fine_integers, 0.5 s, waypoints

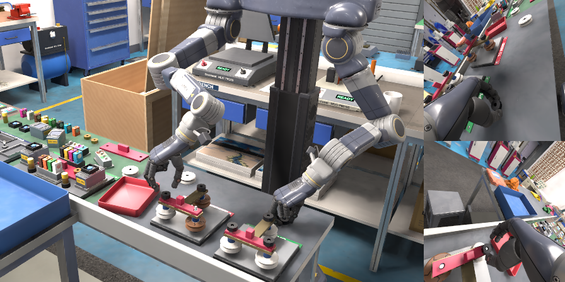R 611 -52 128, 0 0 -100, 71 -70 0, 33, tips 15 23 124, 24 71 126, 6 70 125, -10 40 66, -21 39 59. L 419 221 15, 0 0 -100, -66 75 0, 18, tips 15 -30 124, 23 -63 126, 6 -63 125, -10 -43 56, -22 -42 51. Base. Camera 1419 594 746, -77 -48 -43, -54 84 3
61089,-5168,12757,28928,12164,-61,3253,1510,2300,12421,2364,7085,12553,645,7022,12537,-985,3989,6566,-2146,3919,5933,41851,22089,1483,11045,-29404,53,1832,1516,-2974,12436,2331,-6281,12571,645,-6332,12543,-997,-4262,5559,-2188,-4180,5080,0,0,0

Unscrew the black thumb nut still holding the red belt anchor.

61101,-5362,10278,28938,12160,-61,3276,1521,2256,12441,2378,7061,12469,648,7039,12543,-988,3999,6625,-2126,3920,5930,41873,22164,1390,11061,-29402,28,314,1615,-4379,12038,2211,-5542,12360,600,-5625,12310,-1008,-4285,5528,-2150,-4180,5081,0,-5,-5
